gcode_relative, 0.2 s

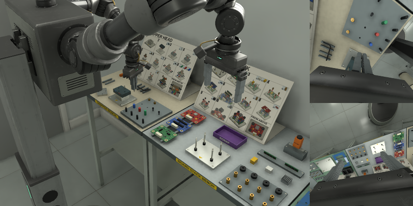R 358 -505 1313, 0 0 -100, 0 100 0, 110. L 458 167 976, 1 0 -100, -93 -36 -1, 5. Base. Camera -247 -1032 1774, 48 69 -54, 82 -58 -1

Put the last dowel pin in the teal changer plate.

T2 G91 G1 X-15.6 Y37.4 Z0.6 A0.1 B0.4 C5.8 S0.0
